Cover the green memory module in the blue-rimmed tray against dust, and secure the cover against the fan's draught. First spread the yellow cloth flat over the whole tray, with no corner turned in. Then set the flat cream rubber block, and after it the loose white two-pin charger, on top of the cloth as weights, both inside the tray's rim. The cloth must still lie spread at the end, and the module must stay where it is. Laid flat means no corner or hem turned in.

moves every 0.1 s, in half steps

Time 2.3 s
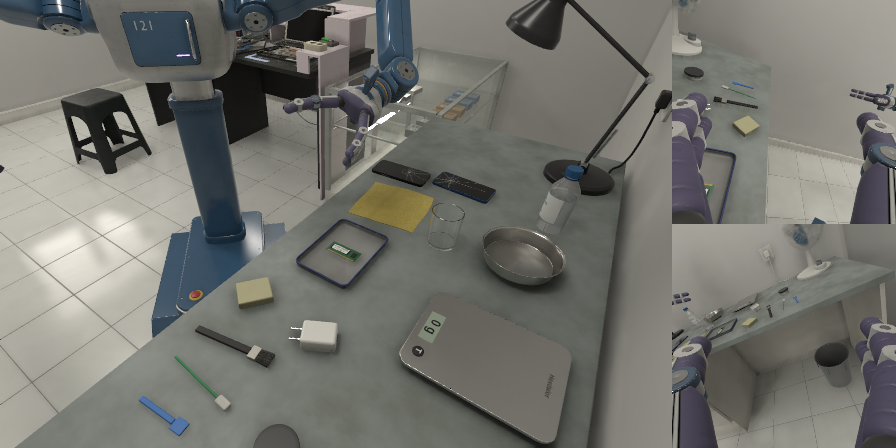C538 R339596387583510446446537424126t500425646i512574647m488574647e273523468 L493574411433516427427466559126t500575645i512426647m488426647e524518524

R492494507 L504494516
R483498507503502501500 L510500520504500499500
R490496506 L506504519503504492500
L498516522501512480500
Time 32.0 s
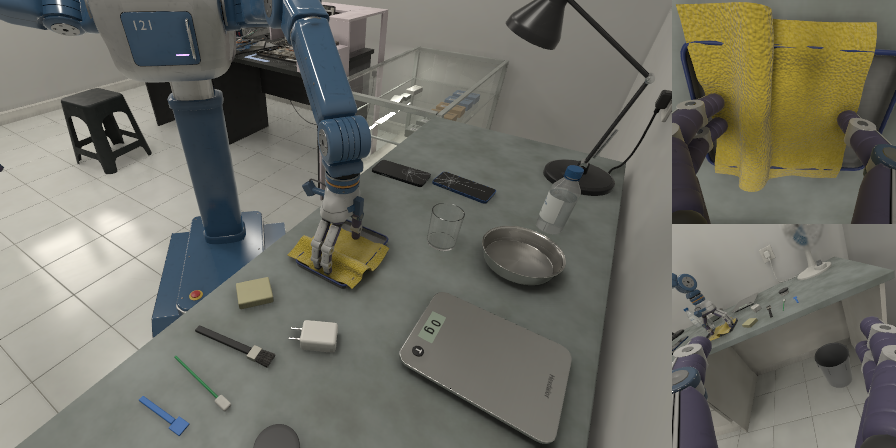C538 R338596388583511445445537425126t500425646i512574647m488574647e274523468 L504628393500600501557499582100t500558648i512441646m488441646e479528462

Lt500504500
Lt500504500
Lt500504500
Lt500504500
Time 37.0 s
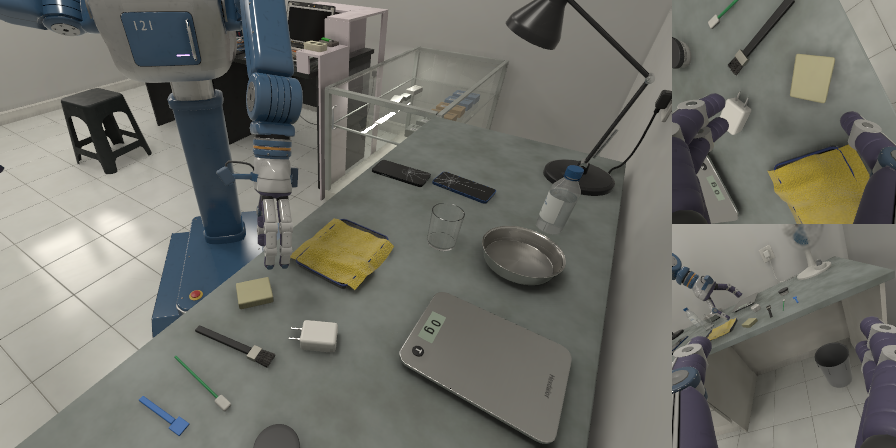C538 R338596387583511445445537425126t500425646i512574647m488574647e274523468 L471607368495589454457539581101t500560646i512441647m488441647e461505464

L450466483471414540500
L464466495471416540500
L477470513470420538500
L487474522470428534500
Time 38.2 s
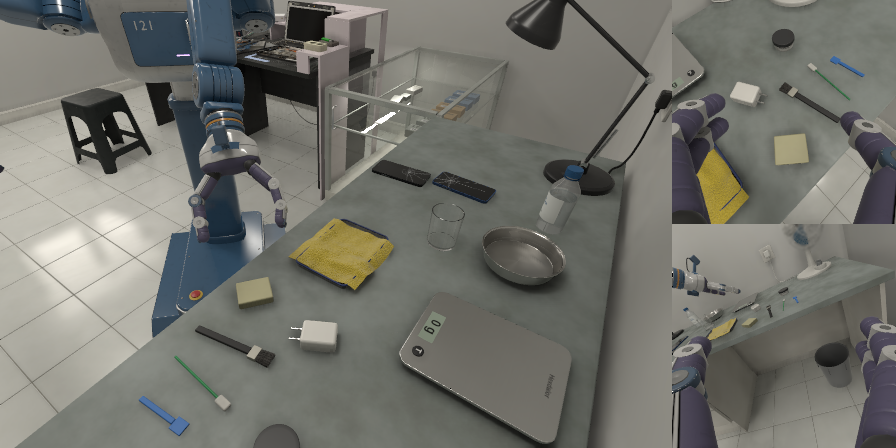C538 R338596387583511445445537425126t500425646i512574647m488574647e274523468 L465593366522565427402513482101t500560646i512441647m488441647e442495469

hold
hold
L501500513
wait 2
L501504513t500499500
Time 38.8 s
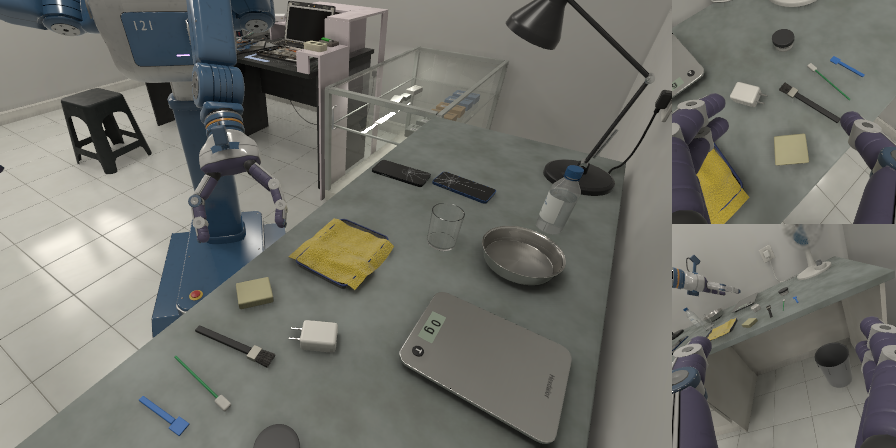C538 R338596387583511445445537425126t500425646i512574647m488574647e274523468 L465593366522565427402513482101t500560646i512441647m488441647e442495469

L501528513
L503556512498498501500
L503584512
L502598510
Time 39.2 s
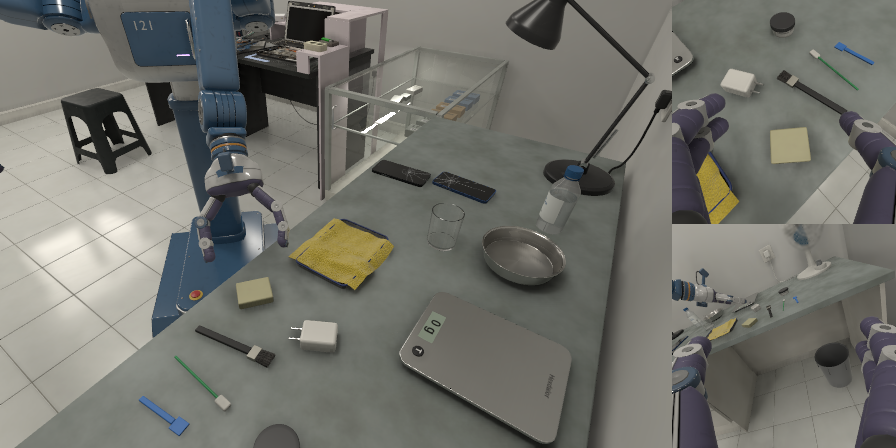C538 R338596387583511445445537425126t500425646i512574647m488574647e274523468 L465606366522565427403512481100t500559646i512441647m488441647e443502465

L502586510500498500500
L501560508
L499532509
hold
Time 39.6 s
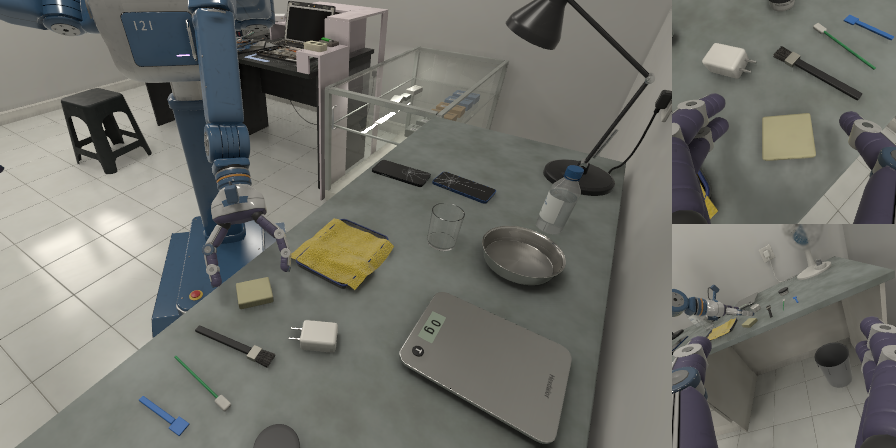C538 R338596387583511445445537425126t500425646i512574647m488574647e274523468 L465618366523565427403512481100t500559646i512441647m488441647e445512460

L501498508
hold
L501500508t500495500i500506500m500506500
L501510508t500489500i500512500m500512500
L501522508t500489500i500512500m500512500
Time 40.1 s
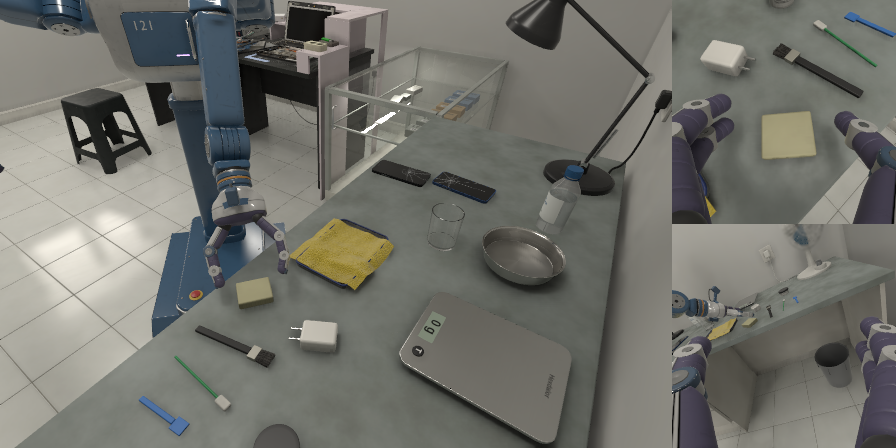C538 R338596387583511445445537425126t500425646i512574647m488574647e274523468 L465620366523565427403512481086t500552646i512449646m488449646e445513459

L500536506t500492500i500512500m500512500
L500544506t500495500i500512500m500512500
L501536508t500496500i500512500m500512500
L501522508t500494500i500511500m500511500
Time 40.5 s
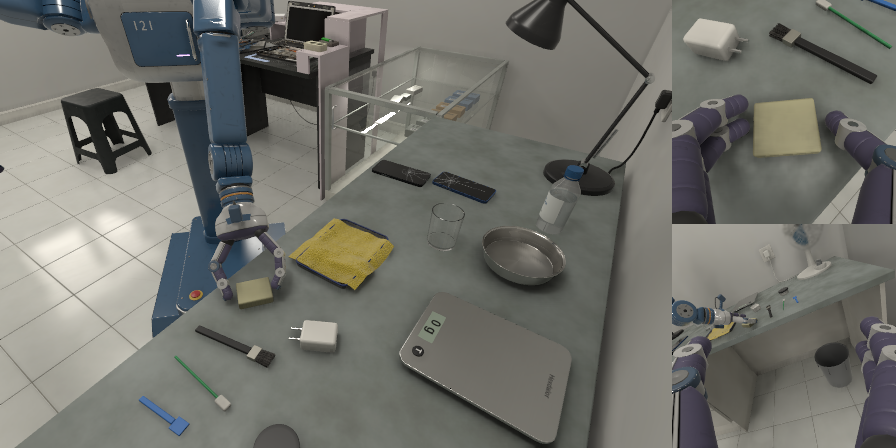C538 R338596387583511445445537425126t500425646i512574647m488574647e274523468 L465628366523565427403512481065t500545646i512463647m488463647e446520457

Lt500493500i500505500m500505500
L500500506t500490500i500504500m500504500
Lt500498500
Lt500494499i500507499m500508499
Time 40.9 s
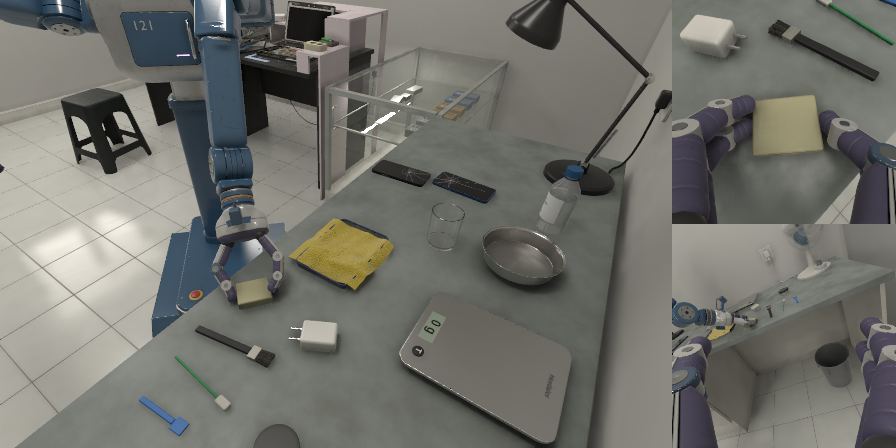C538 R338596387583511445445537425126t500425646i512574647m488574647e274523468 L465629366523565427403512481055t500539646i512468647m488466647e446521457

Lt500488498i500511498m500513498
Lt500485497i500512497m500514497
L501496508t500483497i500511498m500517497
L501488508m500518497
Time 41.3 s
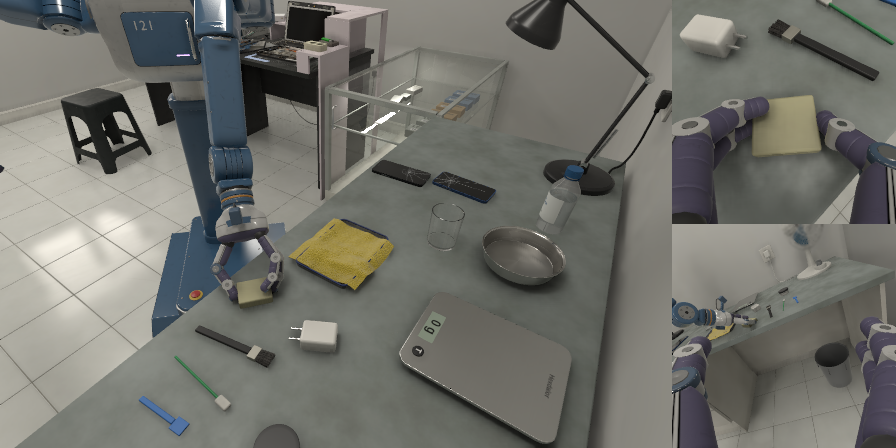C538 R338596387583511445445537425126t500425646i512574647m488574647e274523468 L465629366523565427403512481046t500536645i512479644m488467647e446521457

L503474507t500487498i500503500m500516497
L508456510500508500500t500492499i500498501m500514498
L516442513500516500500t500496499i500495501m500512498
L534450521497526499500t500498500i500494502m500511499
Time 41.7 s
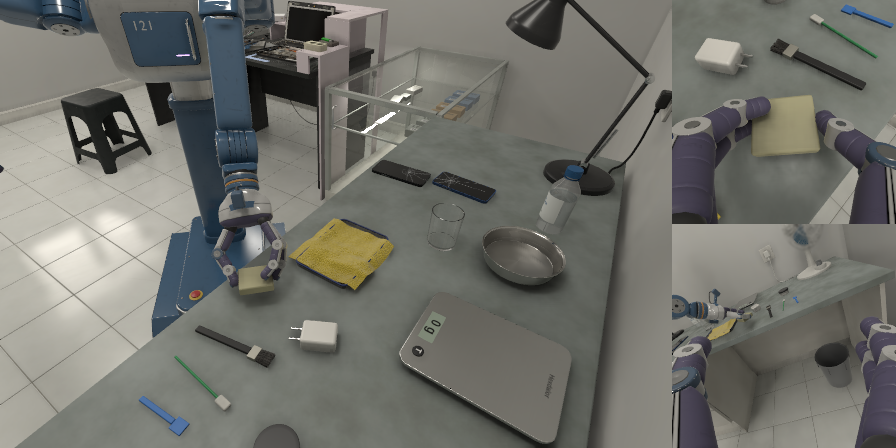C538 R338596387583511445445537425126t500425646i512574647m488574647e274523468 L466619367517565425401512488046t500536645i512480645m488466647e448514459

L550468527498532501500t500499500i500494502m500509499
L557486533500538500500m500508499
L555494534501538502500t500496499i500499500m500509498
L548498534501540502500t500493499i500501499m500510498
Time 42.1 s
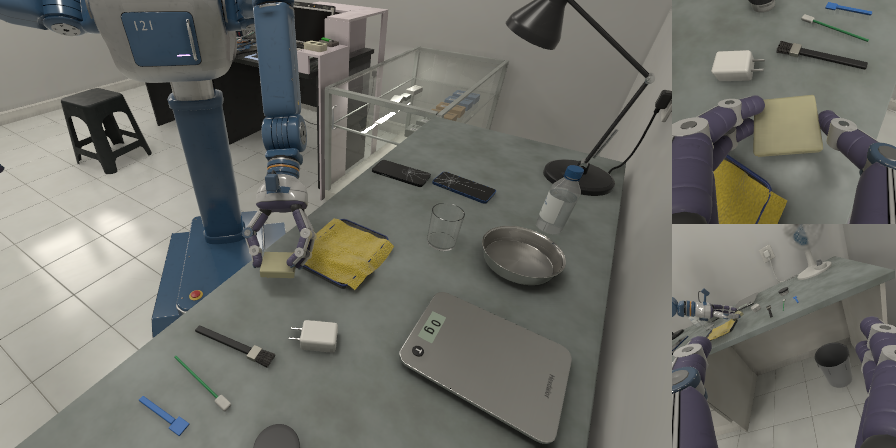C538 R338596387583511445445537425126t500425646i512574647m488574647e274523468 L478617373496564423402511515049t500538646i512475646m488467647e468509464

L547498535500540500500t500491499i500503499m500511498
L548498534500540500500t500489498i500503499m500512497
L550498534500538500500
L551498535500538500500t500491499m500512498
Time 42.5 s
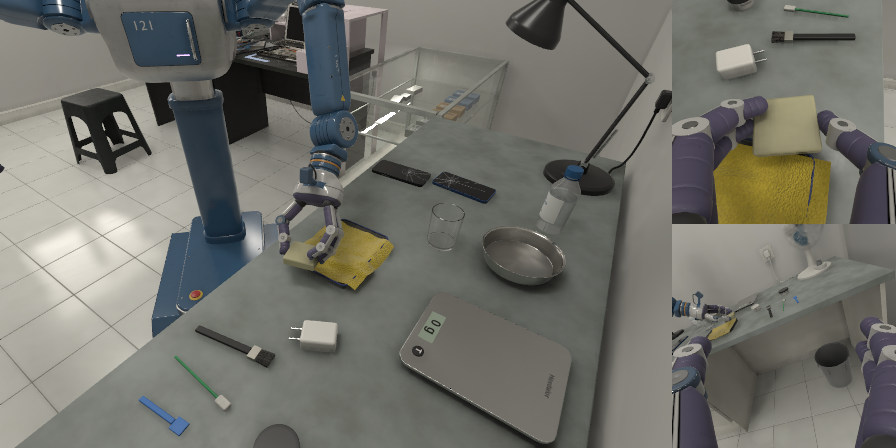C538 R338596387583511445445537425126t500425646i512574647m488574647e274523468 L488617378475564427410511542047t500537645i512478645m488467647e487512471

L553498535499540498500t500493499m500511498
L553508535501536497500t500494499i500499500
L548520534501532497500m500510498
L532524526502522499500t500495500i500498501
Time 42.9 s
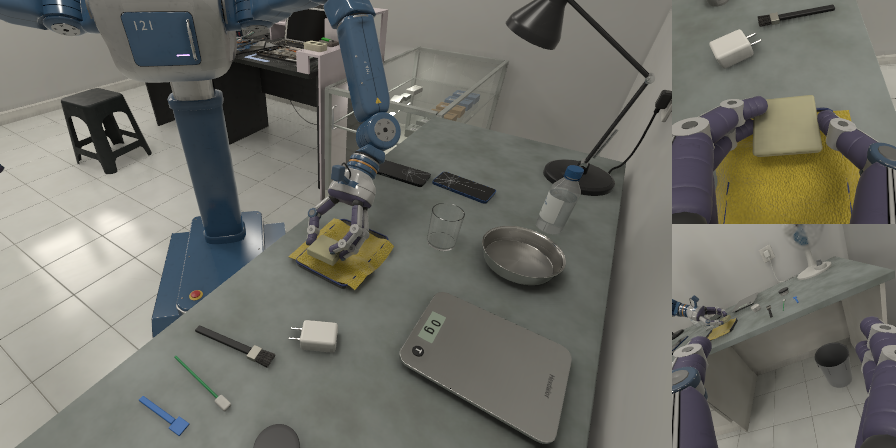C538 R338596387583511445445537425126t500425646i512574647m488574647e274523468 L497618384460564435421512561047t500537645i512478645m488467647e498520476

L514524514500512500500t500494499m500511498
L500512506t500493499i500500501
L498502505499500498500t500492499i500501500m500511498
hold
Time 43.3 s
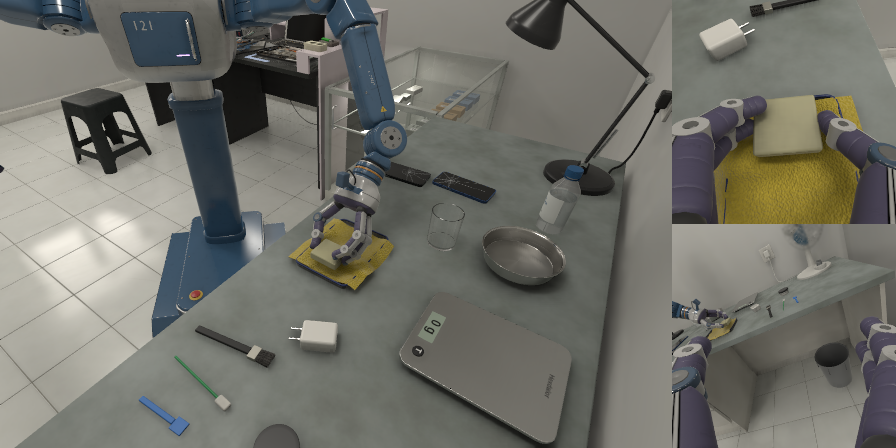C538 R338596387583511445445537425126t500425646i512574647m488574647e274523468 L499622385456564437425512565048t500537645i512477646m488467647e499524475

L500496506t500493499m500510498
Lt500494500i500499500
L502502506
L502510506
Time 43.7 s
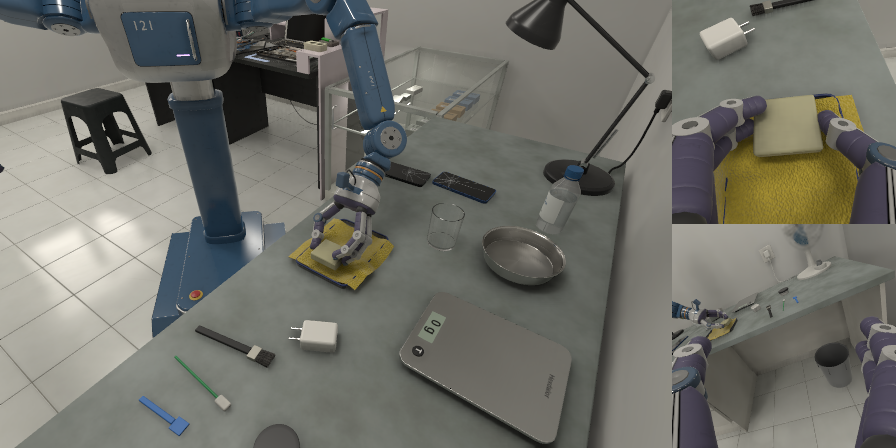C538 R338596387583511445445537425126t500425646i512574647m488574647e274523468 L499622385456564437425512565048t500538646i512477646m488467647e499524475

L500516506t500494499
L499518507t500493499
L500514506i500501500
L500508506m500511498
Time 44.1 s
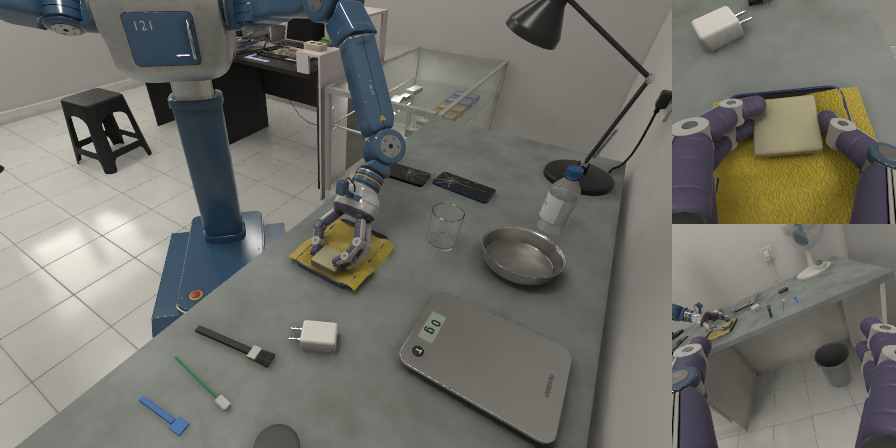C538 R338596387583511445445537425126t500425646i512574647m488574647e274523468 L499627385456564437425512565048t500538646i512477646m488467647e498527474

L500502504
hold
L500498506m500510499
hold
Lt500495499i500499500m500508499
Lt500498500m500503499
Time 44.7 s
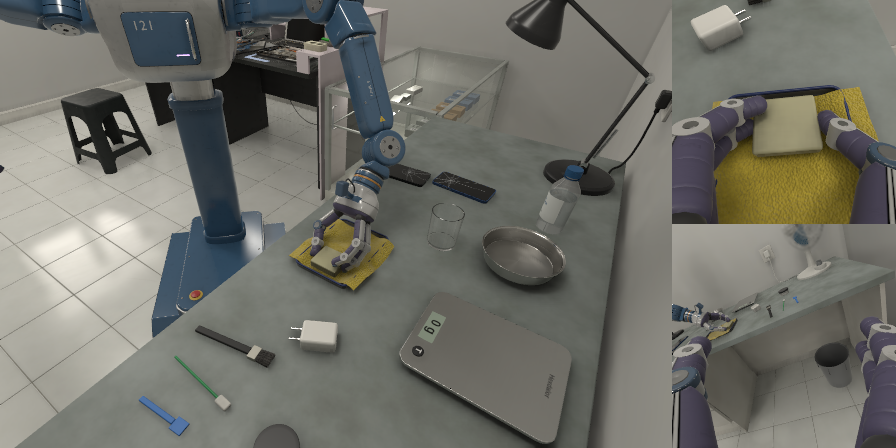C538 R338596387583511445445537425126t500425646i512574647m488574647e274523468 L499627385456564437425512565048t500537646i512477646m488467647e498528473

Lt500501500m500499500
Lt500503500i500497500m500497500
Lt500505500i500495500m500496500
Lt500512500i500481501m500489500
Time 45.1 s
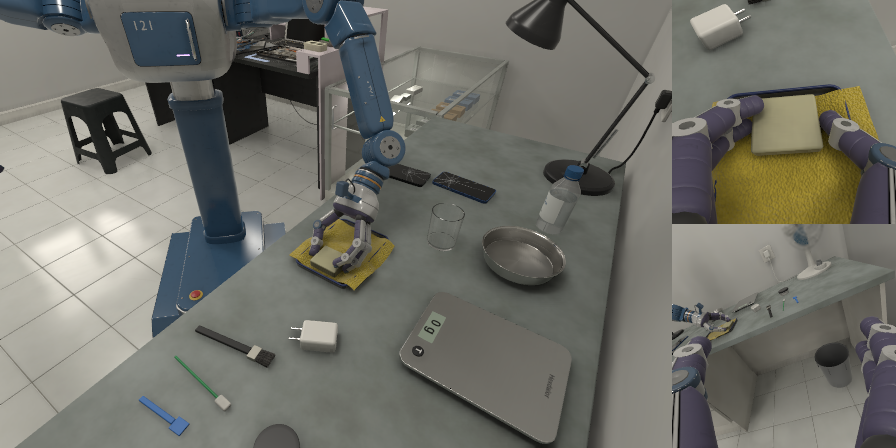C538 R338596387583511445445537425126t500425646i512574647m488574647e274523468 L499627385456564437425512565054t500540646i512475646m488464647e498528473

Lt500509500i500482501m500491500
Lt500502499m500494499
L500494506
L500480506t500497500
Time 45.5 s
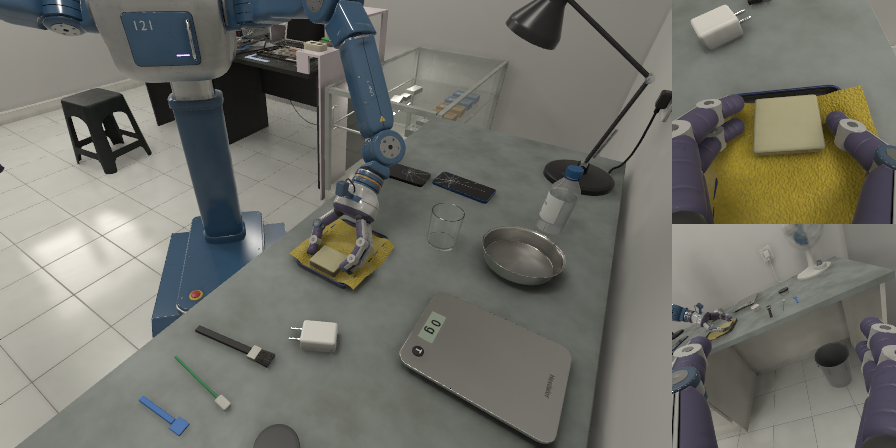C538 R338596387583511445445537425126t500425646i512574647m488574647e274523468 L499627385456564437425512565072t500546645i512457647m488456646e498528474

L501462504
L500438494498492501500
L497424482496484501500i500499500
L493438451494474502500
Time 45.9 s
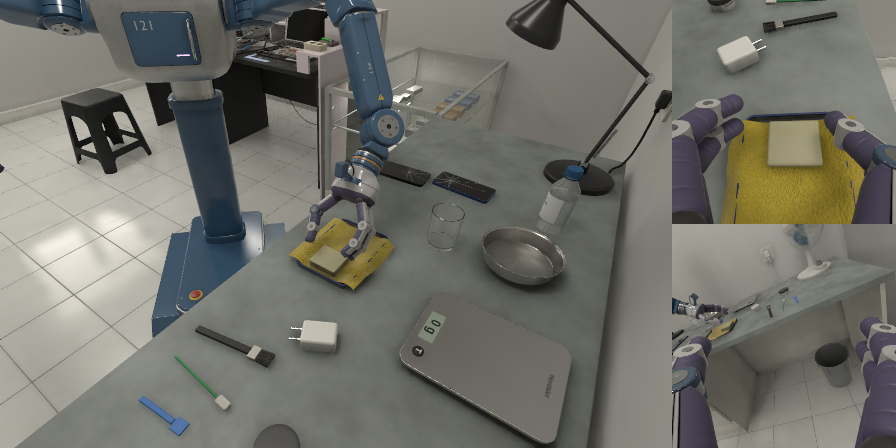C538 R338596387583511445445537425126t500425646i512574647m488574647e274523468 L499614381460563433420512559071t500545646i512457647m488456646e498519476

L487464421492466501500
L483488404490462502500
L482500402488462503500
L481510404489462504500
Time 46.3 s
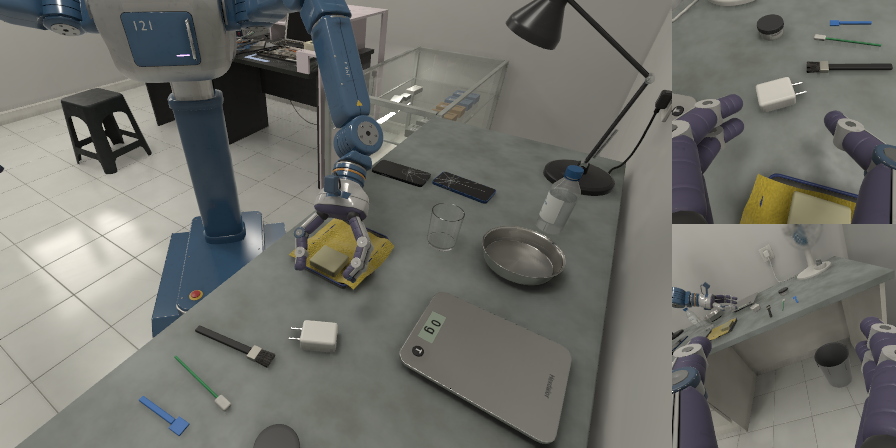C538 R338596387583511445445537425126t500425646i512574647m488574647e274523468 L496612360479558421407513535072t500545646i512456647m488456646e487521468

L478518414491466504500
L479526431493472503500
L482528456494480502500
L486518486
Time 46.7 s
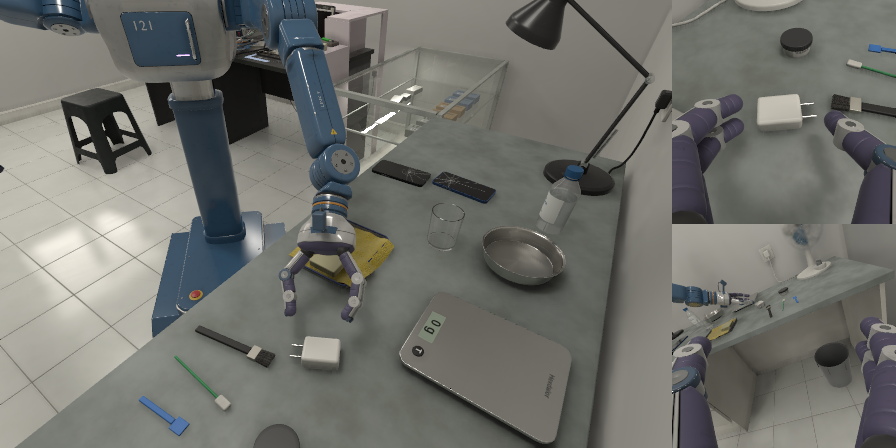C538 R338596387583511445445537425126t500425646i512574647m488574647e274523468 L494618344491555417402512518072t500545646i512456647m488456646e477536460

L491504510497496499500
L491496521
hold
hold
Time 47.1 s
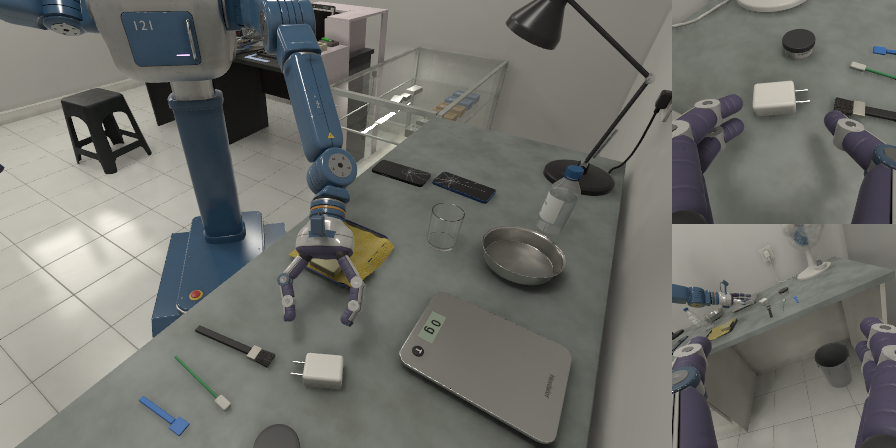C538 R338596387583511445445537425126t500425646i512574647m488574647e274523468 L494618343492555417402513517072t500545646i512456647m488456646e476538459

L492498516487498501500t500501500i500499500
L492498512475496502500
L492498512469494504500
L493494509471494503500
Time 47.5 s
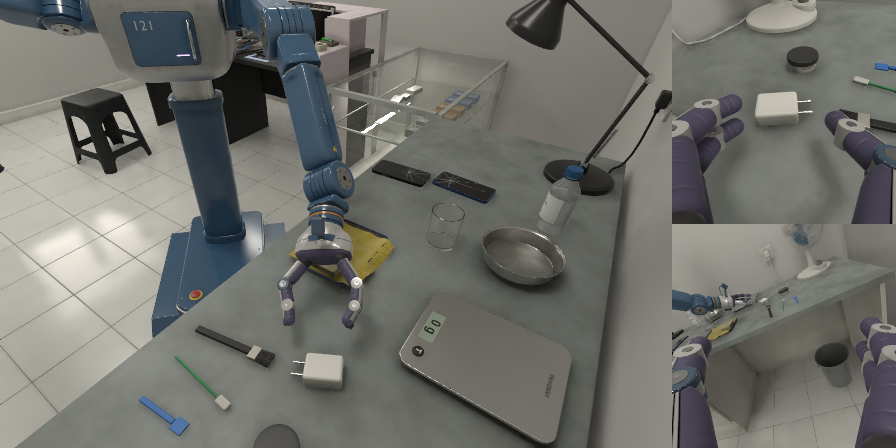C538 R338596387583511445445537425126t500425646i512574647m488574647e274523468 L494618342495540409402513511072t500546646i512456647m488456646e476541459

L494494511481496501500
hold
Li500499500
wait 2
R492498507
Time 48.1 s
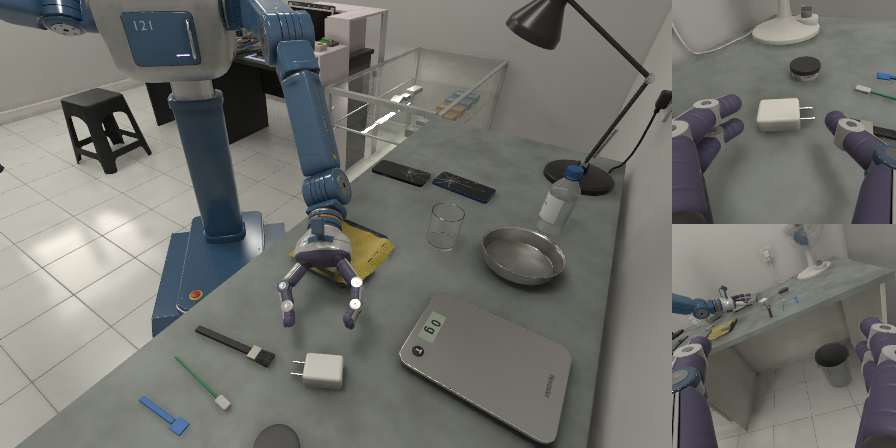C538 R338596387583511445445537425126t500425646i512574647m488574647e274523468 L494617342496535406401514509073t500546646i512455647m488456646e475544459

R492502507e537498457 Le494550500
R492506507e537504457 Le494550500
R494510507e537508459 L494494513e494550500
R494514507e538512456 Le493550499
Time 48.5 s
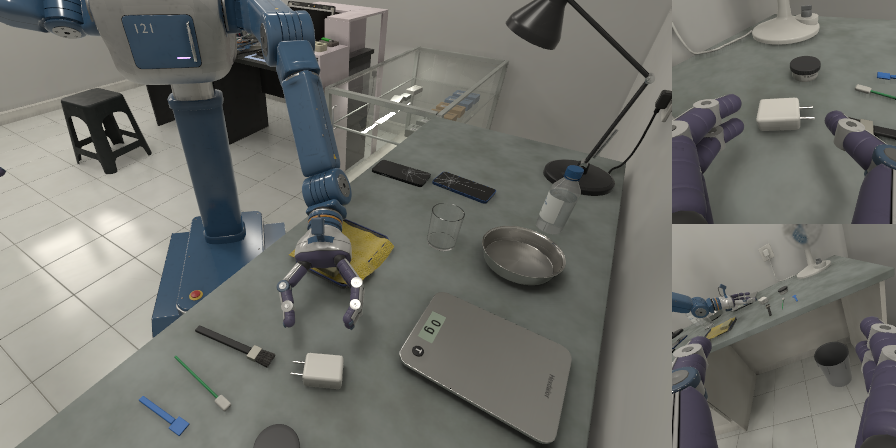C538 R338598387583511445445537425126t500425646i512574647m488574647e274525468 L495618342496535406401514509073t500546646i512455647m488456646e476544459

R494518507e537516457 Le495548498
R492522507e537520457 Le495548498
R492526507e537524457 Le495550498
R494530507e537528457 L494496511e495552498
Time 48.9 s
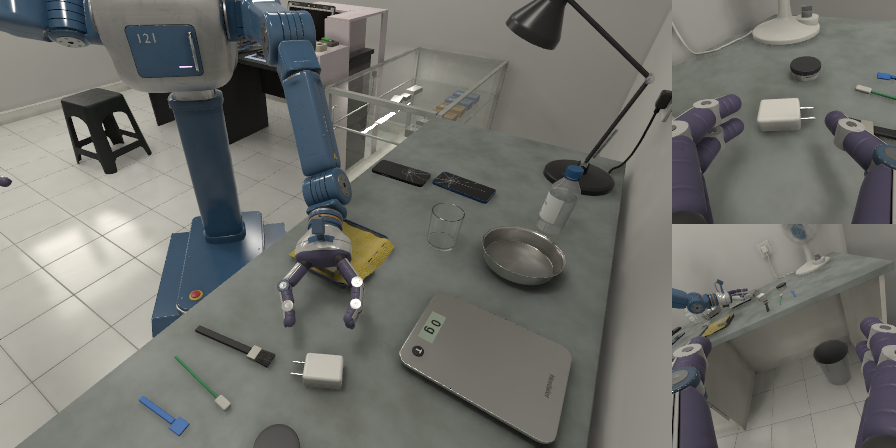C538 R338604387583511445445537425126t500425646i512574647m488574647e274531468 L495617342496535406401514509073t500546646i512455647m488456646e476544460

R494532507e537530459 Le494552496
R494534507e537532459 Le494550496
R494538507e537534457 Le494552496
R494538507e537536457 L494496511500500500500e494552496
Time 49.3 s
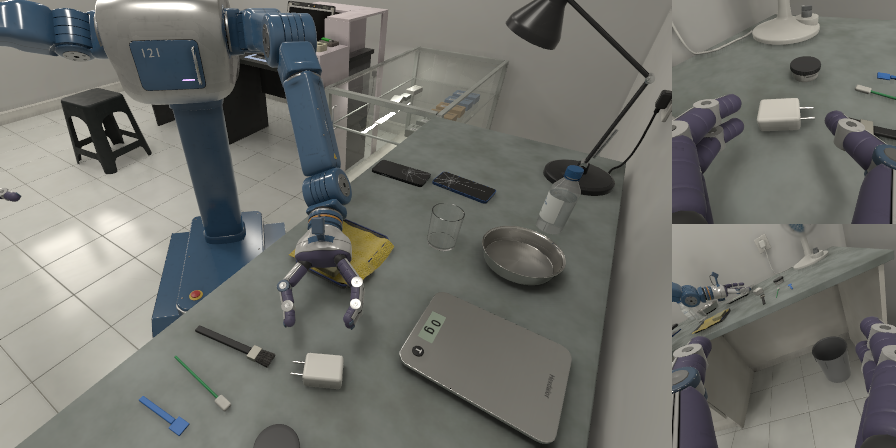C538 R338613387583511445445537425126t500425646i512574647m488574647e274539468 L495617342496535406401514509073t500546646i512455647m488456646e476545461

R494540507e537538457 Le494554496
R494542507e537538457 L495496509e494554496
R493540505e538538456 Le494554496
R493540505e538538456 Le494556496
